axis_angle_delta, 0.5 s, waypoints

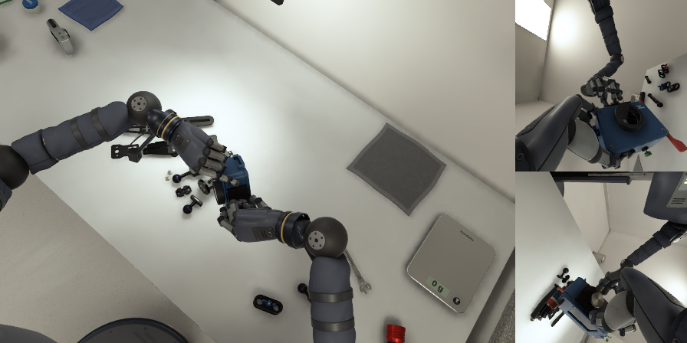R 535 -3 230, 46 70 -55, -88 44 -16, 38, tips 15 20 124, 23 73 126, 6 73 125, -10 40 66, -21 39 59. L 573 70 239, 45 -71 -54, 46 70 -54, 58, tips 17 6 125, 16 -91 128, 6 -45 63, -11 -43 56, -22 -42 51. Camera 278 -169 1019, 39 22 -90, 63 -77 8

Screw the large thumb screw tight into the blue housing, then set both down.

right position: 0.0 -0.1 0.1; rotation: -0.46 -0.70 0.55 62.6; gripper: 3.8; thumb: 0.0 0.0 0.0; ring: 0.0 0.0 -0.1; little: 0.0 0.0 0.0
left position: -0.1 0.0 0.1; rotation: -0.97 0.21 -0.10 0.2; gripper: 4.4; thumb: 0.2 -4.6 -0.1; index: 0.0 2.2 0.0; middle: 0.0 0.0 0.0; ring: 0.0 0.1 0.0; little: 0.0 0.0 0.0
